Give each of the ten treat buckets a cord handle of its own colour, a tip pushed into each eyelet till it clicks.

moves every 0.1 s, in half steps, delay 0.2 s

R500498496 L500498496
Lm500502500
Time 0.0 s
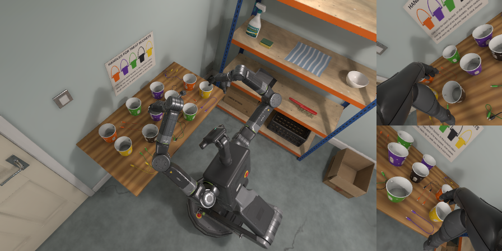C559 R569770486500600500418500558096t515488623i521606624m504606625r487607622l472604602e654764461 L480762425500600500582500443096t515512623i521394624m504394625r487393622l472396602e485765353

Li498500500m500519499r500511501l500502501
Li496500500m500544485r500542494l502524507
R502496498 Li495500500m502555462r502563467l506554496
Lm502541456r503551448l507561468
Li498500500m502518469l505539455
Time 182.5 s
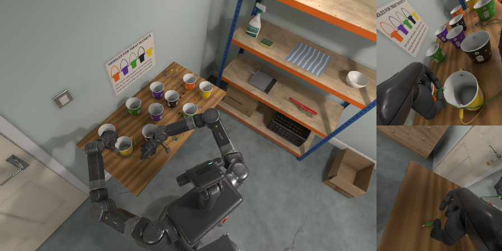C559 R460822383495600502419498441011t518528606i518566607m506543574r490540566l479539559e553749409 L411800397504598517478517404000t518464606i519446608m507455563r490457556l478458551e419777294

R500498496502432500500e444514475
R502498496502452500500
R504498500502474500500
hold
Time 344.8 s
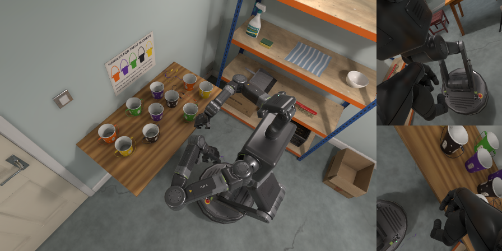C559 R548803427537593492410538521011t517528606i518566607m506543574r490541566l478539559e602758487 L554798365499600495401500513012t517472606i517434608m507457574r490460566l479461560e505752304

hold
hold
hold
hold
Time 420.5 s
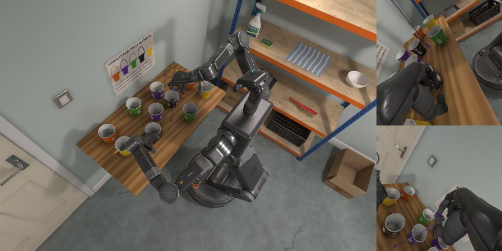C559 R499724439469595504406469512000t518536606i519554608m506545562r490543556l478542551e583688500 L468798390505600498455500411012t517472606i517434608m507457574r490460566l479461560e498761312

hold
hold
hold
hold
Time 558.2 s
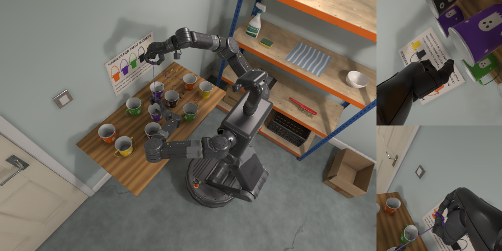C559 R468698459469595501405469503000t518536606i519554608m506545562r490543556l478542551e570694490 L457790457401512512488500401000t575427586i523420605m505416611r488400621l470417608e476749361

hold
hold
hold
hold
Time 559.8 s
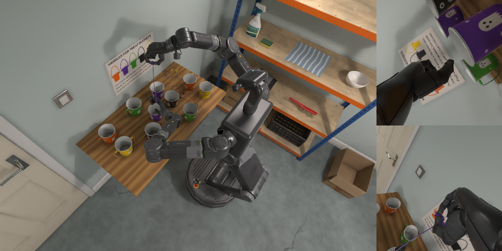C559 R468698459469595501405469503000t518536606i519554608m506545562r490543556l478542551e570694490 L457790457401512512488500401000t575427586i523420605m505416611r488400621l470417608e476749361

hold
hold
hold
hold
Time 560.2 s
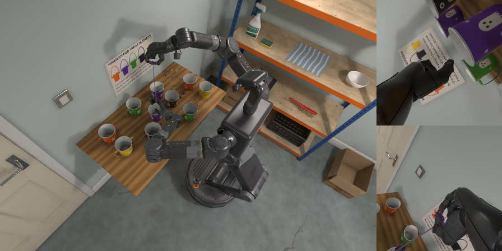C559 R468698459469595501405469503000t518536606i519554608m506545562r490543556l478542551e570694490 L457790457401512512488500401000t575427586i523420605m505416611r488400621l470417608e476749361

hold
hold
R504502500 Lt494484497r499518489l499510493
R504506500 Lt490479495r499520486l499517484
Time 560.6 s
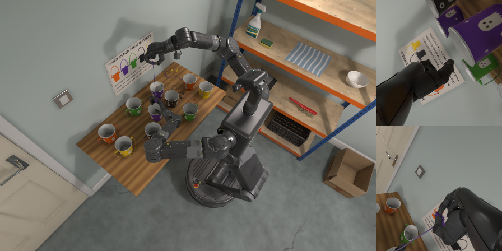C559 R468698459469595501405469503000t518536606i519554608m506545562r490543556l478542551e570694490 L457790457401512512488500401000t575427586i523420605m505416611r488400621l470417608e476749361

R504514502 Lt491481495l499511486
R504520502e504502510 Lt494490496l499504490
R504524502 Lt497495498r500502497l499498497
R504524500 Lt498498499l500499498
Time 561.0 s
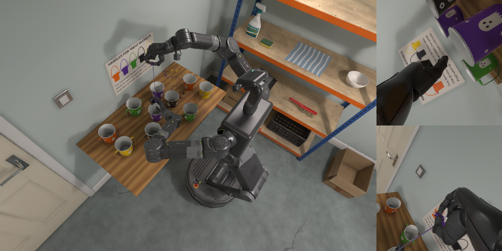C559 R468700459469595501405469503000t518536606i519554608m506545562r490543556l478542551e570694491 L457790457401512512488500401000t568409582i523420605m505416611r487420608l469433595e476749361

R504524500 Lr500501499
R504524500
R504518500
R504512500
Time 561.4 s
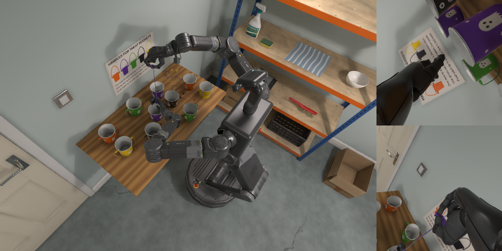C559 R468705459469595501405469503000t518536606i519554608m506545562r490543556l478542551e571695494 L457790457401512512488500401000t564404580i523420605m505416611r487422606l469431591e476749361

R504504500
hold
hold
hold
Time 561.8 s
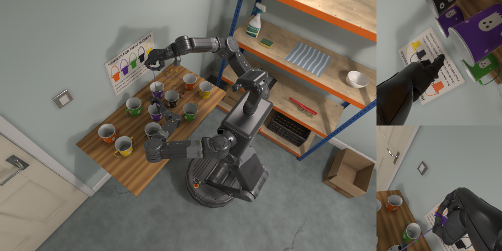C559 R468708459469595501405469503000t518536606i519554608m506545562r490543556l478542551e571697495 L457790457401512512488500401000t564404580i523420605m505416611r487422606l469431591e476749361

hold
hold
hold
hold
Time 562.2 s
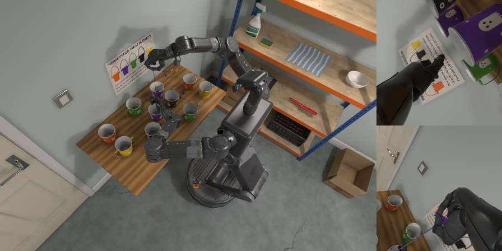C559 R468708459469595501405469503000t518536606i519554608m506545562r490543556l478542551e571697495 L457790457401512512488500401000t564404580i523420605m505416611r487422606l469431591e476749361

hold
hold
hold
hold
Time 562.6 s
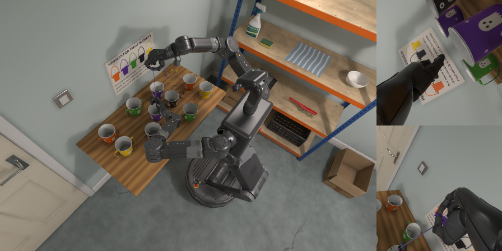C559 R468708459469595501405469503000t518536606i519554608m506545562r490543556l478542551e571697495 L457790457401512512488500401000t564404580i523420605m505416611r487422606l469431591e477749361

hold
hold
hold
Li500513493m500514492r501514492l501511493
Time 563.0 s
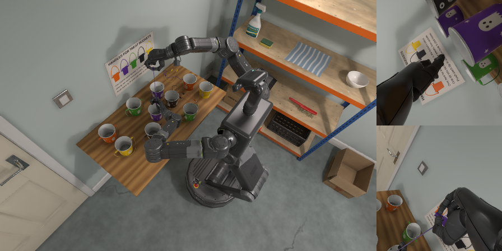C559 R468708459469595501405469503000t518536606i519554608m506545562r490543556l478542551e571697495 L457790457401512512488500401000t564404580i523420605m505416611r487422606l469431591e476749361

hold
Li499512492m500514492r501513492l501510493
Li499510491m500511490r500510490l501508492
Li500509491m500510490r500509490l501507491
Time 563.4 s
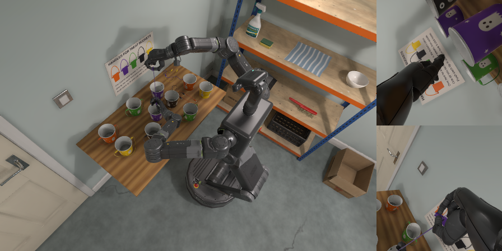C559 R468708459469595501405469503000t518536606i519554608m506545562r490543556l478542551e571697495 L457790457401512512488500401000t564404580i523430599m505427605r488433600l470440585e476749361

Li500508490m500509489r500508489l500506491
Li500506490m500507489r500506489l500504491
Li500506490m500507489r500506489l500504491
Li500506489m500507488r500506489l500504491
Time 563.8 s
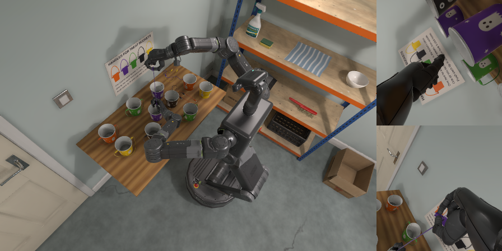C559 R468708459469595501405469503000t518536606i519554608m506545562r490543556l478542551e571697495 L457790457401512512488500401000t564404580i522441588m505440593r488444588l471449575e476749361

Li500506489m500507488r500506488l500504491
Li500505489m500505488r500505488l500503491
Li500500501m500500501r500500501l500500501
Lt498499500i500500501m500499500r500500501l500500501
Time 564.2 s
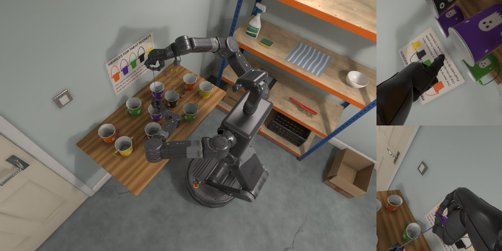C559 R468708459469595501405469503000t518536606i519554608m506545562r490543556l478542551e571697495 L457790457401512512488500401000t564404580i522449574m505449578r488452573l471454563e477749361

Lt496498499i500499500m500499500r500499500l500500501
Lt495498499i500500499m500500499r500500499l501500500
Lt496498499i499503500m500504500r501503500l501503500
Li499503499m500504499r501503499l501503500
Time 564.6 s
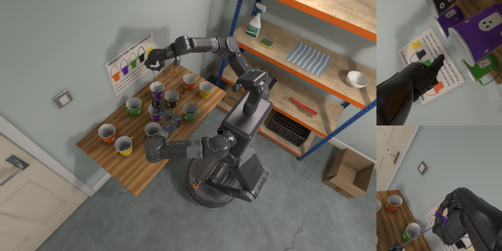C559 R468708459469595501405469503000t518536606i519554608m506545562r490543556l478542551e571697495 L457790457401512512488500401000t563404580i522450572m505450574r488453570l471455562e477749361

Ll502503500
Li499502497m500502497r501502497l502502499
Lm500502497l502502499
Li500502498m500502497r501502497l502501498
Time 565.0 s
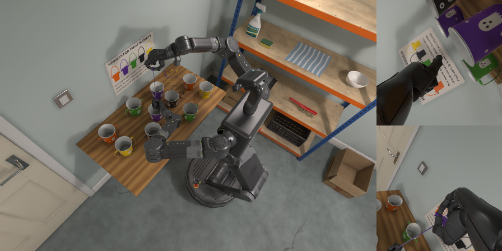C559 R468708459469595501405469503000t518536606i519554608m506545562r490543556l478542551e571697495 L457790457401512512488500401000t559402579i521453570m505454573r489456568l472458562e476749361

Li500502497m500502497r500502497l501501498
Lm500502497l501501498
Li500502497m500502497r500502497l501502498
Li500502497m500502497l501501498
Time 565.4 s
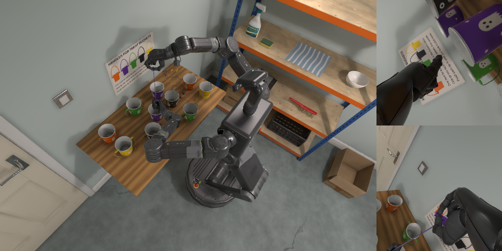C559 R468708459469595501405469503000t518536606i519554608m506545562r490543556l478542551e571697495 L457790457401512512488500401000t559402579i521455567m505456570r490458565l475460560e476749361

Lm500502497r501502497l501501498
Lm500502497r501502497l500501497
hold
Lr500501498l500501498
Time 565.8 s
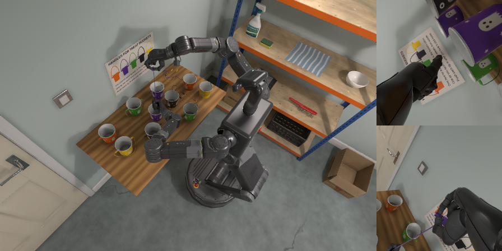C559 R468708459469595501405469503000t518536606i519554608m506545562r490543556l478542551e571697495 L457790457401512512488500401000t559402579i521458564m505459566r490460562l476461557e476749361

hold
hold
hold
hold
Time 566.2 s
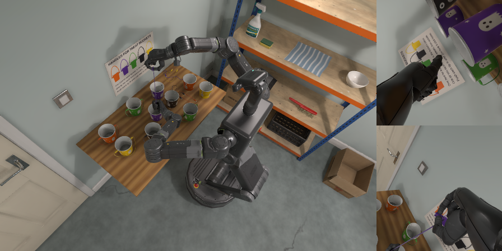C559 R468708459469595501405469503000t518536606i519554608m506545562r490543556l478542551e571697495 L457790457401512512488500401000t559402579i521458563m505460564r490462559l476463555e476749361

hold
hold
hold
hold
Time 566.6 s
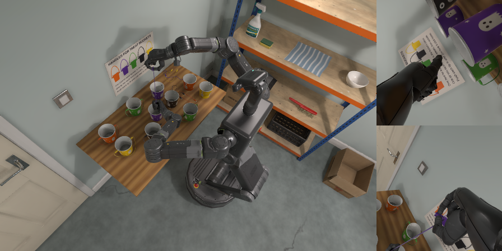C559 R468708459469595501405469503000t518536606i519554608m506545562r490543556l478542551e571697495 L457790457401512512488500401000t559402579i521458563m505460564r490462559l476463554e476749361

hold
hold
hold
hold
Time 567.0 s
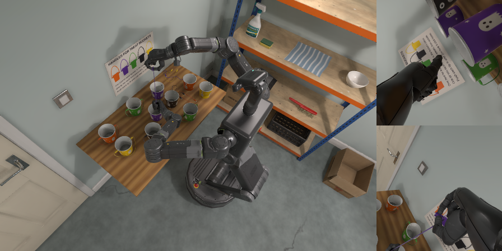C559 R468708459469595501405469503000t518536606i519554608m506545562r490543556l478542551e571697495 L457790457401512512488500401000t559402579i521458563m505460564r490462559l476463554e476749361

hold
hold
hold
hold
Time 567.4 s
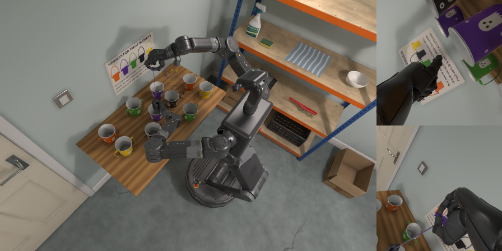C559 R468708459469595501405469503000t518536606i519554608m506545562r490543556l478542551e571697495 L457790457401512512488500401000t559402579i521458563m505460564r490462559l476463554e476749361

hold
hold
R504496500
R504494500
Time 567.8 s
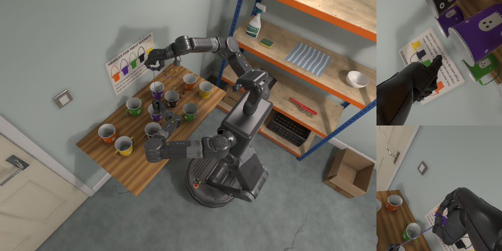C559 R468708459469595501405469503000t518536606i519554608m506545562r490543556l478542551e571697495 L457790457401512512488500401000t559402579i521458563m505460564r490462559l476463554e476749361

R504492500
R504490500
hold
R504492500
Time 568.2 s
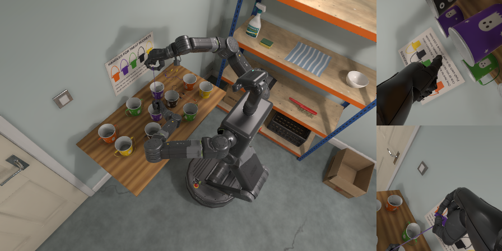C559 R468707459469595501405469503000t518536606i519554608m506545562r490543556l478542551e571696495 L457790457401512512488500401000t559402579i521458563m505460564r490462559l476463554e476749361

R504492502
R504490502
R504492500
R504492500
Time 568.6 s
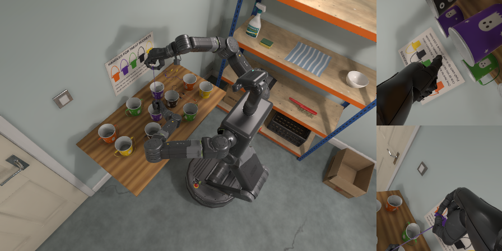C559 R468706459469595501405469503000t518536606i519554608m506545562r490543556l478542551e571696494 L457790457401512512488500401000t559402579i521458563m505460564r490462559l476463554e476749361

R504492500
R504492502
R504492502
R504492502
